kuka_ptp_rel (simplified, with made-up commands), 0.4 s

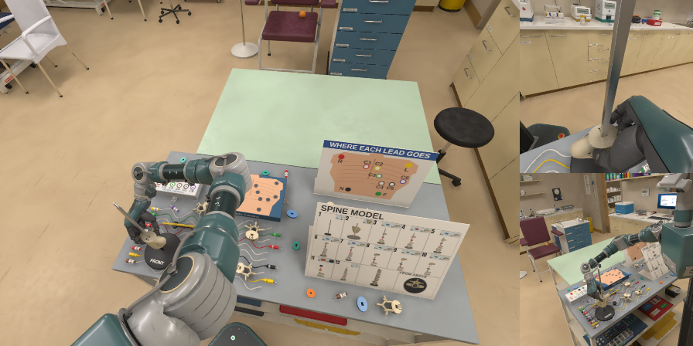R joints 56 49 -77 77 -60 73 125, 450 -161 143, -49 11 -87, 21 98 1, 23, tips 15 21 124, 14 72 125, 6 45 63, -10 43 56, -22 41 51. Torso joints 839. Base. Camera -78 -188 969, 41 -41 -82, -74 -67 -5

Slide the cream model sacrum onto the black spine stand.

PTP_REL {A1 -3.01, A2 -3.53, A3 -0.58, A4 -6.56, A5 -0.23, A6 -1.28, A7 -5.11}
GRIP(8.1)
